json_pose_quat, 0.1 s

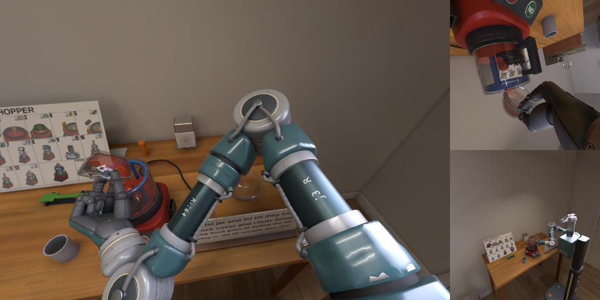R 405 188 267, 90 5 43, 18 87 -47, 0, tips 13 37 124, 24 47 125, 6 53 126, -10 43 55, -22 42 51. Base. Camera 136 -13 557, 74 -11 -67, -15 -99 0
{"arm": {"position": [0.405, 0.188, 0.267], "rotation": [0.819, -0.156, 0.512, -0.205], "gripper": 0.000, "thumb": [0.013, 0.037, 0.124], "index": [0.024, 0.047, 0.125], "middle": [0.006, 0.053, 0.126], "ring": [-0.010, 0.043, 0.055], "little": [-0.022, 0.042, 0.051]}, "base": [0.000, 0.000, 0.000]}

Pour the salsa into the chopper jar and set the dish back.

{"arm": {"rotation": [0.820, -0.155, 0.512, -0.205], "gripper": 0.001, "thumb": [0.023, 0.086, 0.091], "index": [0.014, 0.024, 0.110], "middle": [0.004, 0.026, 0.108], "ring": [-0.010, 0.043, 0.056], "little": [-0.021, 0.041, 0.051]}}
